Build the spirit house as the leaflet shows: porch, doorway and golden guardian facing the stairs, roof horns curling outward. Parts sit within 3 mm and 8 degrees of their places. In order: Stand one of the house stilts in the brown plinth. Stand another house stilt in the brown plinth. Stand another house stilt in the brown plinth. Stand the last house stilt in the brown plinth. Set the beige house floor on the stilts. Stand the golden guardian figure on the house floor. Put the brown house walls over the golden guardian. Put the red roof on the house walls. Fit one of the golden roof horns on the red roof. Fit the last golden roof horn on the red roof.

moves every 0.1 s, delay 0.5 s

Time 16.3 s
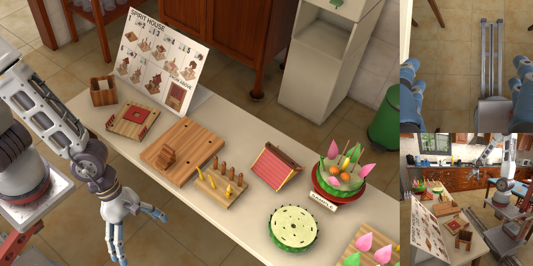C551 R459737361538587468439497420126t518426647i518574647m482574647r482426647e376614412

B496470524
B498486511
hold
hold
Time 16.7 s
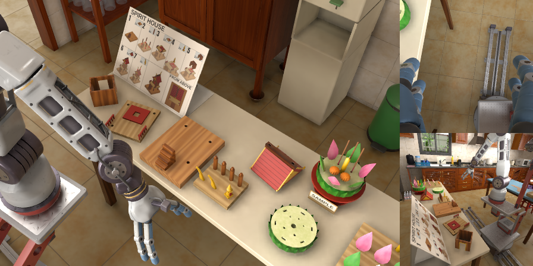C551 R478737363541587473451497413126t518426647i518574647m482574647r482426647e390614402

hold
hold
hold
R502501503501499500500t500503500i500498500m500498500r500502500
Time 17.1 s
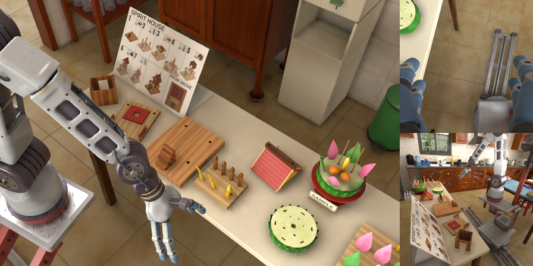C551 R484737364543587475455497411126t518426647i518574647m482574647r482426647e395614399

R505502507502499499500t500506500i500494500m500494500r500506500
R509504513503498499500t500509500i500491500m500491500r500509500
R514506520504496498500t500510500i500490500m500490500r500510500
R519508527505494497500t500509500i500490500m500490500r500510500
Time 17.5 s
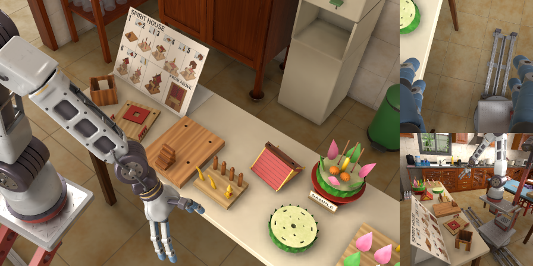C551 R484737364543587475454497411126t518426647i518574647m482574647r482426647e394614399

R522509532505494496500t500507500i500489500m500489500r500511500
R525511536504494496500t500505500i500489500m500489500r500511500
R527512538504493495500t500505500i500489500m500489500r500511500
R527512539504493495500t500506500i500489500m500489500r500511500
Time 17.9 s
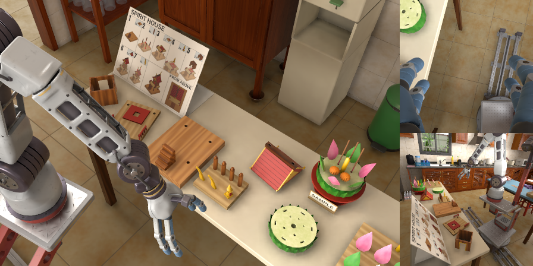C551 R488739369545587480457501410112t518436647i518564647m482564647r482436647e397614399

R526512539504494495500t500507500i500489500m500489500r500511500
R526512540504495495500t500508500i500489500m500489500r500511500
R526512540503495495500t500509500i500489500m500489500r500511500
R525512538502495495500t500509500i500488500m500489500r500511500
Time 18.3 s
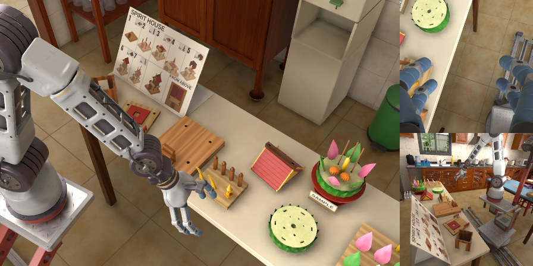C551 R497742382550586489465508407093t518443647i518553647m482553647r482447647e403616400

R523511535501496495500t500509500i500488500m500488500r500512500
R520509531500497495500t500509500i500488500m500488500r500512500
R517507526499497496500t500509500i500494500m500494500r500506500
R515506522498498497500t500510500i500494500m500494500r500506500
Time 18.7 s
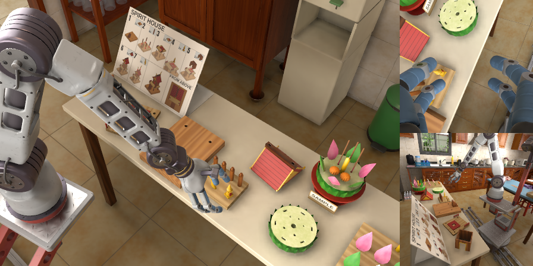C551 R509747399557582498474516405072t518452647i518540647m482540647r482460647e414619402

R513505520497499497500t500511500
R511505518496499498500t500502499i500497499m500497499r500503499
R510504515496500498500t500509497i500486495m500486495r500514495
R510504515496500499500t500503500i500500499m500499500r500501500
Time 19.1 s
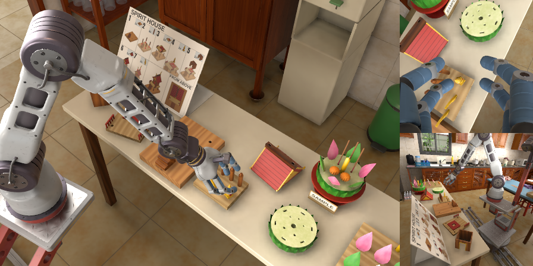C551 R519752414563578502481517403044t518465647i518525647m482525647r482475647e425625409

R510504514495500500500t500504501i500503501m500502501r500498501
R510503513495500500500t500501500i500500501m500500501r500500501
R509504513496500500500t500501500i500503501m500503500r500497500
R509504513496501501500
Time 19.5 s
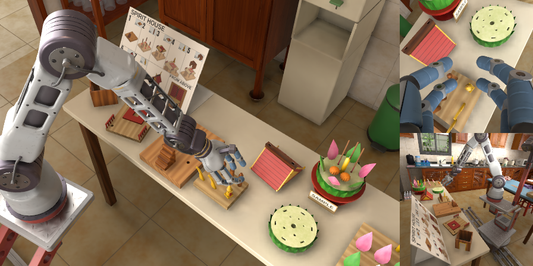C551 R524753421565576499483513402033t518473647i518521647m482522647r482478647e429627413

R508504513496501502500
R507506511496501501500
R505508508497501501500
R503508505
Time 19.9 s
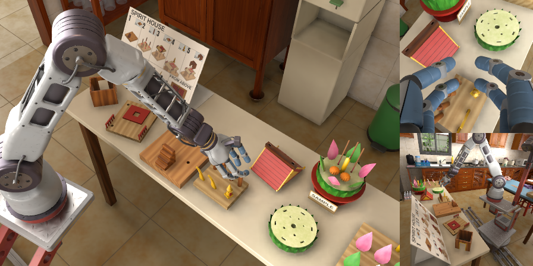C551 R529755427565576493483506402025t518478646i518519646m482518646r482481646e434631419

R501506502
hold
hold
R500500500
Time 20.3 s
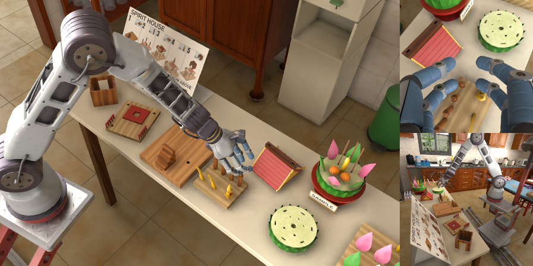C551 R531758432564576488481501402027t518478646i518522646m482522646r482478646e436633422

hold
hold
R500503500
R501508501
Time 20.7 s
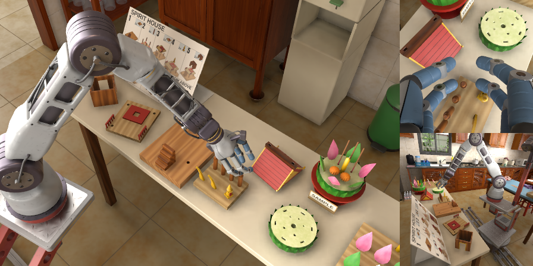C551 R532760432563577488481500402028t518478646i518522646m482522646r482478646e438635424

R502515502
R502520503500499500500
R502524504
R502526504t500501500i500499500
R501525502t500504500i500496500m500496500r500504500
R500521501t500504500
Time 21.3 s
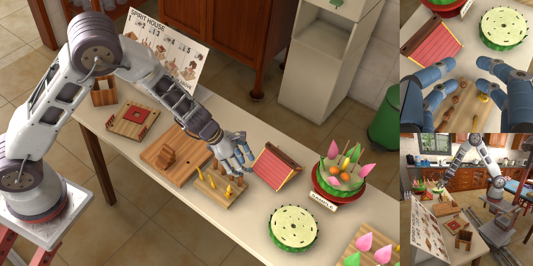C551 R532762433563577488481500402028t518478646i518522646m482522646r482478646e441637425

R500515500501500500500t500504500i500496500
R500510500t500504500i500496500m500496500r500504500
Rt500504500i500496500
Rt500504500i500496500m500496500r500504500
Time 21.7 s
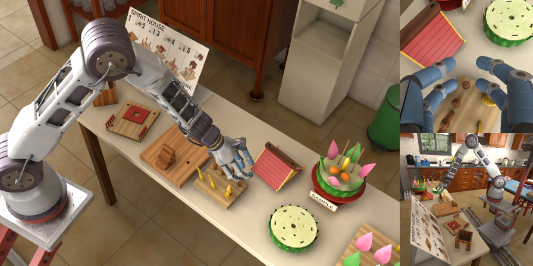C551 R533771434563577488482500402027t518478646i518522646m482522646r482478646e446642427

R500500500t500504500i500495500m500496500r500504500
Rt500504500m500496500r500504500
Rt500504500i500495500m500501500r500499500
Rt500504500i500495500
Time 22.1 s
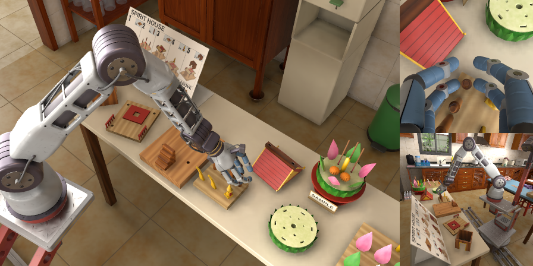C551 R533778434563577489482501402016t518484646i518516646m482517646r482483646e450647428

Rt500504500i500495500
Rt500504500i500495500
Rt500501499i500498499m500497499r500503499
R500499500t500504498i500493497m500491498r500509498
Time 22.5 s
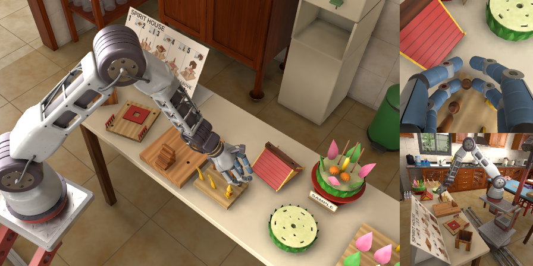C551 R533778434563577489482501402007t518489646i518512646m482515647r482485647e450647428

R500497500t500503500i500497500m500498500r500502500
R500493500t500502500i500497499m500498500r500502500
R500485500t500503499i500495498m500496499r500504499
R500478500m500496498r500504498
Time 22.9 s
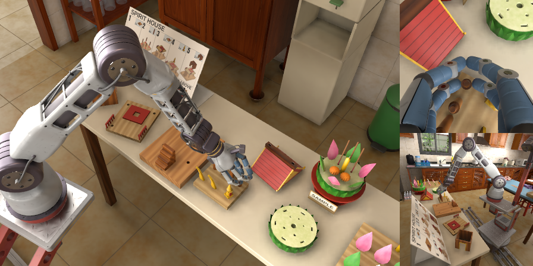C551 R533778434563577489482501402000t518493647i518507647m482516646r482484646e450647428

R500470499
R500465499
R499462500
R498464501
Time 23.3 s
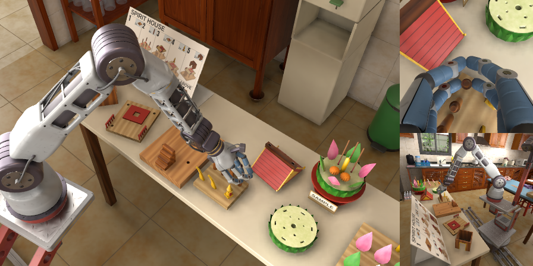C551 R533775434563577489482501402000t518493647i518506647m482515647r482485647e448644427

R493471504
R485481508499502501500
R474493514499503501500
R464503519500504500500t500502499
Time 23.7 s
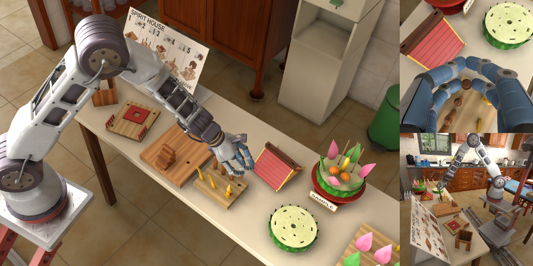C551 R533763434563577489482501402000t518494647i518506647m482514646r482486646e442638425

R458511522500505500500i500496498
R455514523500505500500
R454515524500505500500t500502498
R454515524501505500500
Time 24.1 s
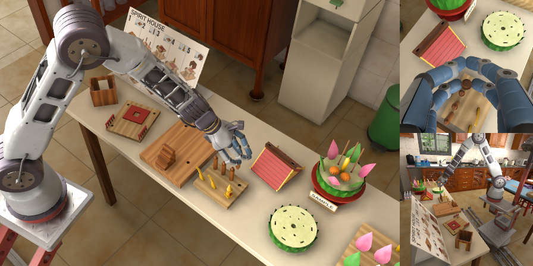C551 R528752437562577487480500402000t518494647i518506647m482514646r482486646e433631424

R456517523501505501500
R460519519500505501500
R470522514499504500500
R480523510
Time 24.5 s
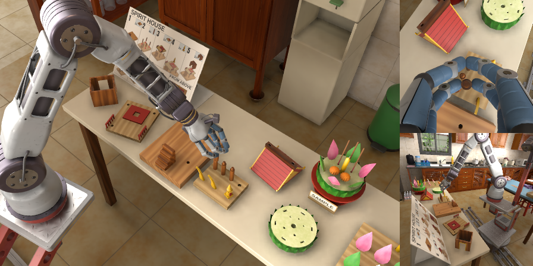C551 R507757447562577483473500404000t518493646i518506646m482514646r482486646e425628433

R490519505500501500500
R497513502
R500507500
hold
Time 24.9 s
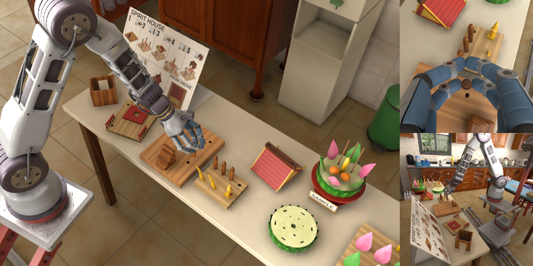C551 R492764455560577479467500406000t518493646i518506646m482514646r482486646e422629441

hold
hold
hold
R501501499
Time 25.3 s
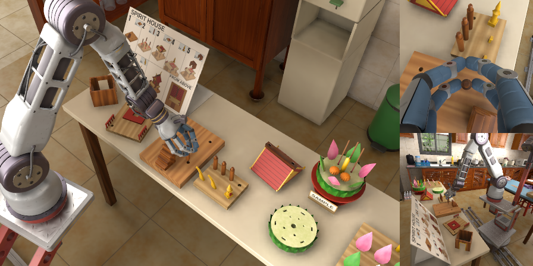C551 R488771457560577478465500406000t518493646i518506646m482514646r482486646e424634448

R501503499
R501505499
R500505499
R500505500
R500505500
R500505500
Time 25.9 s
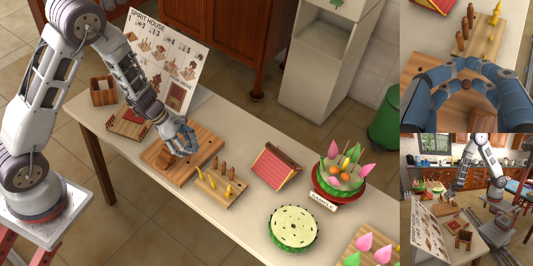C551 R488771456560577478465500406000t518493646i518506646m482514646r482486646e425634448

R500505500
R500505500
R500505500
R500504500
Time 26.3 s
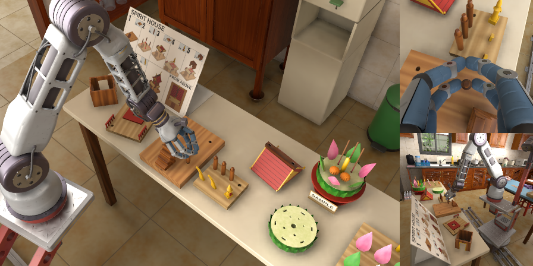C551 R488774456560577478465500406000t518493646i518506646m482514646r482486646e427636449

hold
hold
Rt500502499
Rt500498500i500501499m500499499r500501499
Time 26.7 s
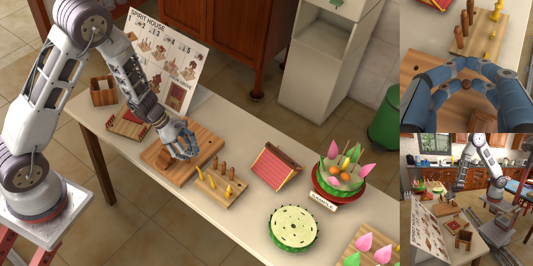C551 R488776456560577478465500406000t518493646i518506646m482514646r482486646e428637450

Rt500491500i500509500m500503500r500497500
Rt500488501i500514501m500505501r500495501
Rt500489501i500513501m500505501r500495501
hold
R500497500t500499500i500503500
R501493500
R503487498
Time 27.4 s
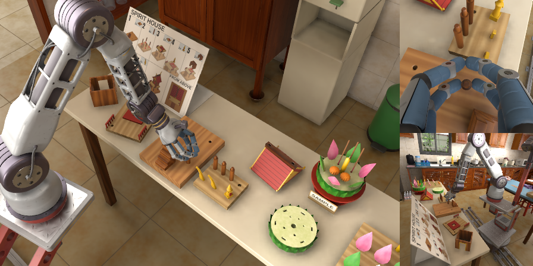C551 R488777456560577478465500406006t518487646i518510646m482516646r482484646e428638451

R508483496500501499500t500499500i500502500m500502500r500498500
R518483492500503499500t500498500
R529487488499504498500
R539492483499505497500
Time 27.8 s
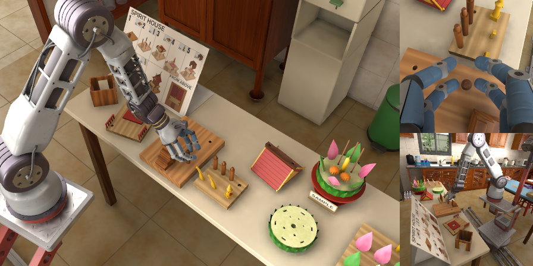C551 R488776456560577478465500406024t518480647i518520647m482520647r482480647e427637450

R545496480498506497500
R548498478498507497500
R547498479499507497500
R540501482499506497500
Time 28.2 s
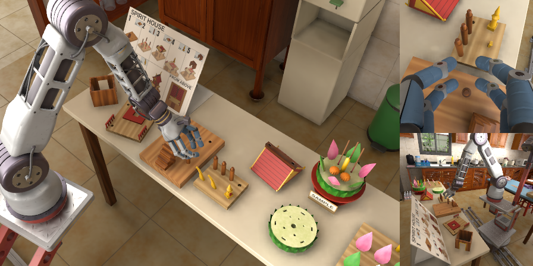C551 R492770454560576477464501407026t518479647i518521647m482521647r482479647e426634446

R531504486499504498500
R519506492499502499500
R509505496
R503503499
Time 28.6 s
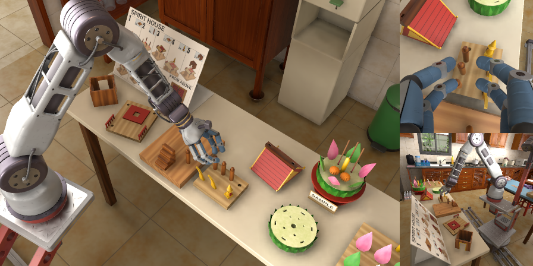C551 R513767445561573469454500411028t518478647i518522647m482522647r482478647e437639440

hold
hold
hold
hold
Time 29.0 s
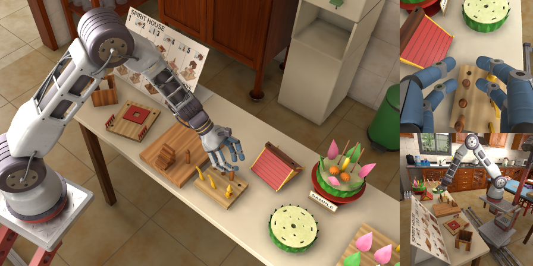C551 R525769440561571465450500414028t518478647i518522647m482522647r482478647e443644439

R500502500
R500505500
R500509500
R500513500t500502500i500498500m500498500r500502500
R500514501t500505500i500495500m500495500r500505500
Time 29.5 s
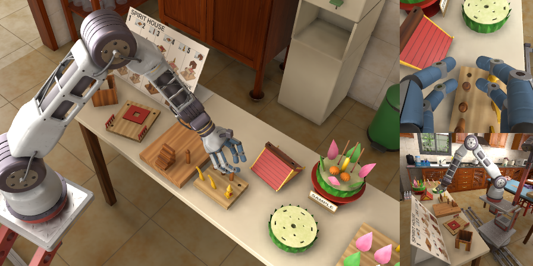C551 R525770439561571465450500414028t518478647i518522647m482522647r482478647e443644439

R500514501t500505500i500495500m500495500r500505500
R500511501t500505500i500495500m500495500r500505500
R500507500t500505500i500495500m500495500r500505500
R500503500t500505500i500495500m500495500r500505500
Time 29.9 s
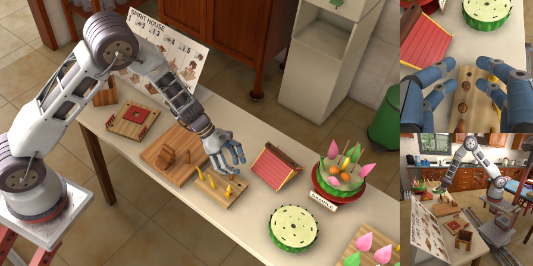C551 R525773439561571465450500414027t518479647i518522647m482522647r482479647e445646440

Rt500505500i500495500m500495500r500505500
Rt500505500i500494500m500499500r500501500
Rt500505500i500494500r500500499
Rt500505500i500494500r500500499
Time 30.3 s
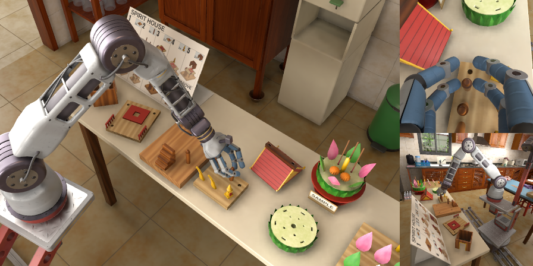C551 R525778440561571465450500414015t518485647i518516647m482516647r482484647e447649441

Rt500501500i500498499m500497499r500503499
Rt500503498i500495497m500492497r500509497
Rt500506497i500490495m500487495r500513496
Rt500508496i500488494m500484494r500515494
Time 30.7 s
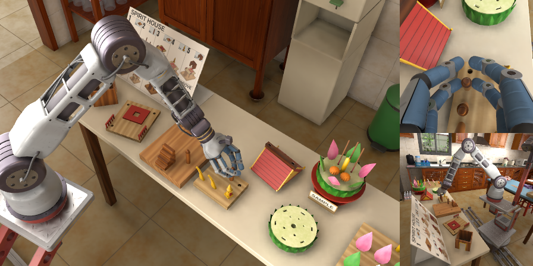C551 R525778440561571465450500414002t518491647i518509647m482515647r482485647e447649441

Rt500501499i500497499m500493498r500506498
R500497500
R500492500
R500484500
R500476500
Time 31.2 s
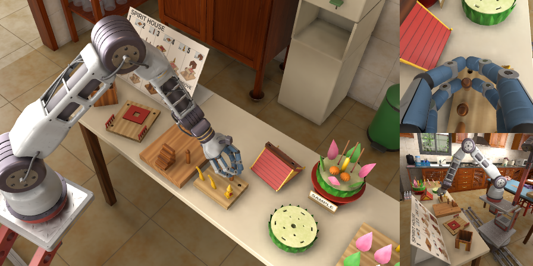C551 R525778440561571465450500414000t518494646i518506646m482514647r482487647e447649441

R500465499
R500458500
R498458505500499500500
R495465512500496500500
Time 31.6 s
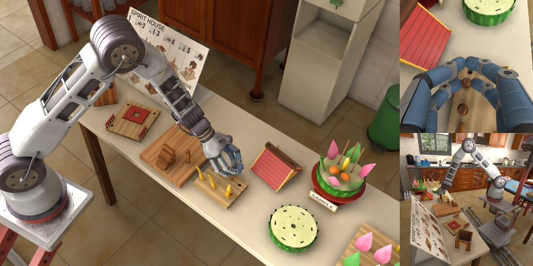C551 R525776440561571465450500414000t518493646i518506646m482514647r482486647e446647440

R490481522500492500500
R486497532500488500500
R483511541499485500500
R481518545500483500500
